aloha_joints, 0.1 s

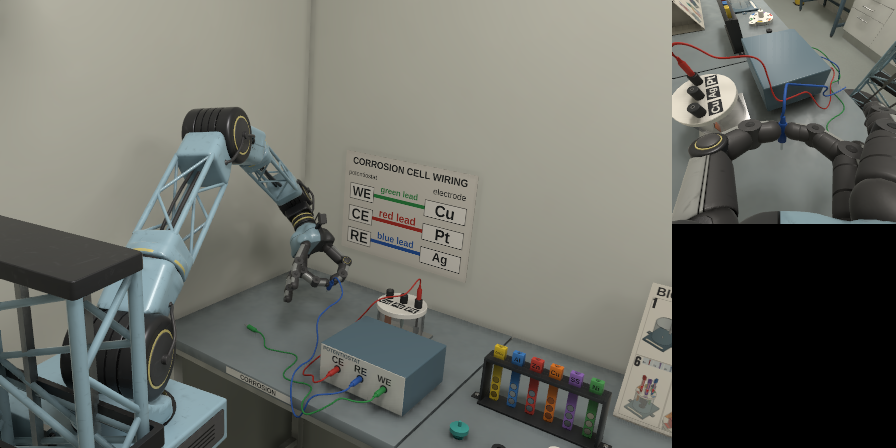R joints -16 53 -9 73 -30 95 -127, 738 -32 948, -47 -67 -58, -81 58 -2, 4, tips 0 -16 158, 30 108 169, 0 11 160, -30 108 169. Torso joints 434. Base. Camera -601 -666 1597, 86 40 -31, 44 -90 5
[-0.283, 0.923, -0.164, 1.281, -0.521, 1.661, -2.221, 0.02, 0.000, -0.016, 0.158, 0.030, 0.108, 0.169, 0.000, 0.011, 0.160, -0.030, 0.108, 0.169, 0.434, 0.000, 0.000, 0.000]

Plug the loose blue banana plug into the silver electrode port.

[-0.288, 1.040, -0.233, 1.156, -0.683, 1.779, -2.324, 0.00, 0.000, -0.003, 0.150, 0.030, 0.106, 0.171, 0.000, -0.008, 0.148, -0.030, 0.106, 0.170, 0.434, 0.000, 0.000, 0.000]
